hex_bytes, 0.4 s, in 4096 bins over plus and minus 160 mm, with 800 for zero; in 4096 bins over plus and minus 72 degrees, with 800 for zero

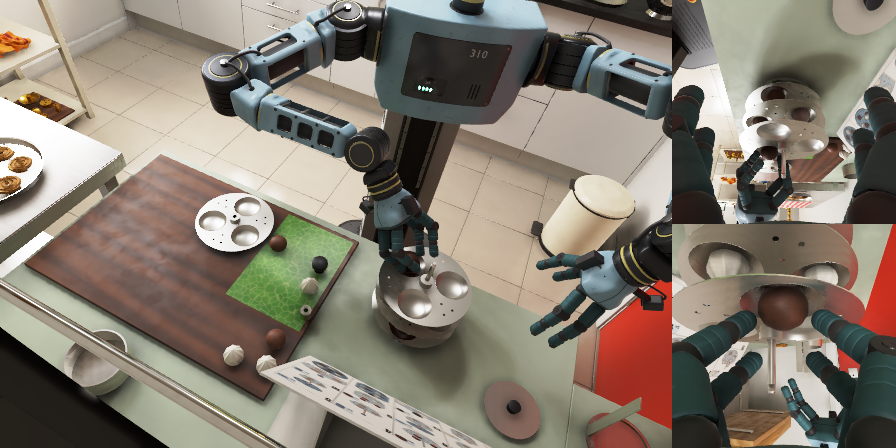R 206 632 470, 49 71 -51, 72 -1 69, 39, tips 18 -27 131, 19 28 131, -19 26 131, -19 -26 131. L 404 586 363, -35 92 14, -37 0 -93, 112, tips 19 66 131, 19 -66 131, -19 -66 131, -19 66 131. Base. Camera 776, 7 76 65, 100 -9 0

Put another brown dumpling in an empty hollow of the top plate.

90F6F25EB83F87882F9BB8007DC80080081E80080081F7FD8007E17FD805802800800800800000800800800800800800800800800800800800800800800
